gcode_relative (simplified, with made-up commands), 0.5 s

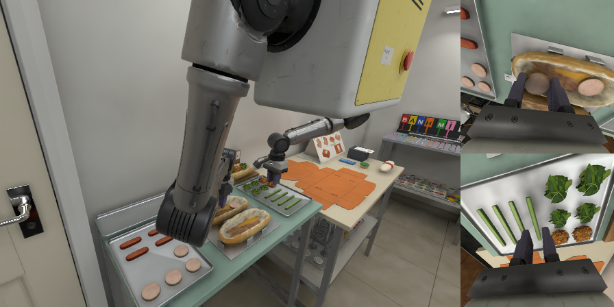R 294 -258 75, 0 0 -100, 100 -3 0, 20. L 311 55 71, 0 20 -98, 0 -98 -20, 40. Camera -201 462 514, 69 -63 -35, -66 -75 4

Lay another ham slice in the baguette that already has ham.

T2 G91 G1 X0.4 Y0.0 Z-24.4 A0.0 B0.0 C0.0 S55.4
